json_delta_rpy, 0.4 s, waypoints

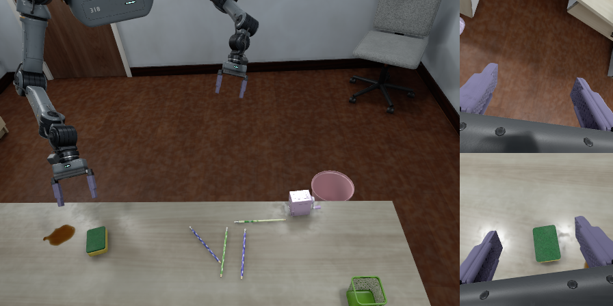R 665 -293 937, 73 -6 -68, -8 -100 0, 94. L 349 349 957, 44 -43 -79, -27 -90 34, 94. Base. Camera 1491 -12 1768, -69 20 -70, 35 94 -7

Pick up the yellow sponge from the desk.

{"right": {"position": {"x": -0.2, "y": -0.3, "z": -102.5}}, "left": {"position": {"x": 0.0, "y": -0.1, "z": -102.5}}, "base": {"forward": -0.3, "left": -0.1, "turn_left": 0.0}}
